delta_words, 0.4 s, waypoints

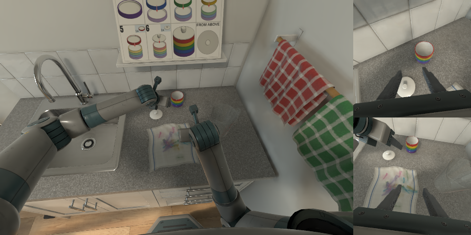R 64 598 373, -5 84 54, 100 0 9, 70. L -78 643 597, 16 80 58, 96 0 -27, 67. Base. Head -5 52. Camera 1635, 0 79 61, 100 0 0

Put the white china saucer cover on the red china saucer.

R right 0 L left 42 down 38 near 19 tipaway 0 close 10
